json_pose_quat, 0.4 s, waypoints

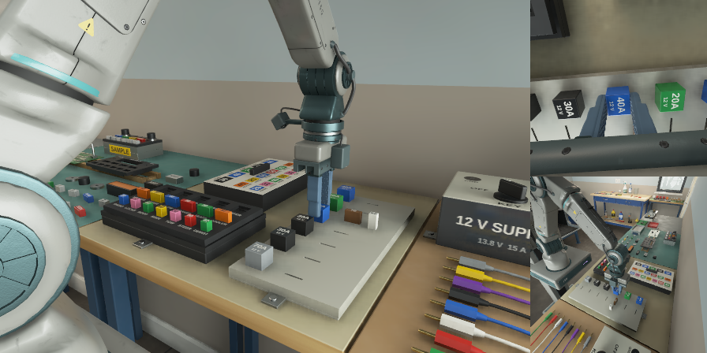R 535 -34 41, 0 0 -100, 100 1 0, 27. Base. Camera -12 -294 275, 79 54 -29, 57 -82 0
{"arm": {"position": [0.535, -0.034, 0.041], "rotation": [0.001, 0.704, 0.710, -0.002], "gripper": 0.027}, "base": [0.000, 0.000, 0.000]}

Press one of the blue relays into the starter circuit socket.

{"arm": {"position": [0.535, -0.034, 0.056], "rotation": [-0.001, 0.704, 0.710, -0.004], "gripper": 0.000}}
